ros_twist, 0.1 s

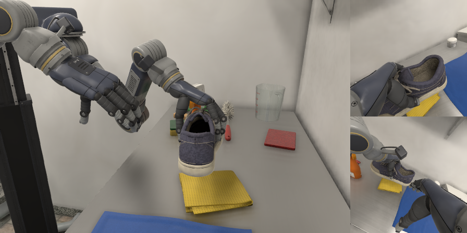R 543 196 1127, -13 22 -97, 69 72 7, 96, tips 15 -13 123, 21 105 124, 4 106 126, -13 107 122, -28 104 102. L 581 393 1057, 31 -10 -95, -69 -71 -14, 70, tips 16 -4 125, 21 -90 127, 4 -88 125, -13 -90 122, -28 -98 106. Camera 1031 53 1307, -80 49 -34, 52 85 -1

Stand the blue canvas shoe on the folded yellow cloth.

right_twist: {linear: {x: 0.000, y: 0.000, z: 0.000}, angular: {x: 0.00, y: 0.00, z: 0.00}}
right_gripper: {position: 0.096}
right_thumb: {thumb_x: 0.000, thumb_y: 0.000, thumb_z: 0.000}
right_index: {index_x: 0.000, index_y: 0.000, index_z: 0.000}
right_middle: {middle_x: 0.000, middle_y: 0.000, middle_z: 0.000}
right_ring: {ring_x: 0.000, ring_y: 0.000, ring_z: 0.000}
right_little: {little_x: 0.000, little_y: 0.000, little_z: 0.000}
left_twist: {linear: {x: 0.081, y: 0.028, z: -0.029}, angular: {x: 0.00, y: 0.00, z: 0.00}}
left_gripper: {position: 0.055}
left_thumb: {thumb_x: 0.000, thumb_y: 0.000, thumb_z: 0.000}
left_index: {index_x: 0.000, index_y: 0.000, index_z: 0.000}
left_middle: {middle_x: 0.000, middle_y: 0.000, middle_z: 0.000}
left_ring: {ring_x: 0.000, ring_y: 0.000, ring_z: 0.000}
left_little: {little_x: 0.000, little_y: 0.000, little_z: 0.000}
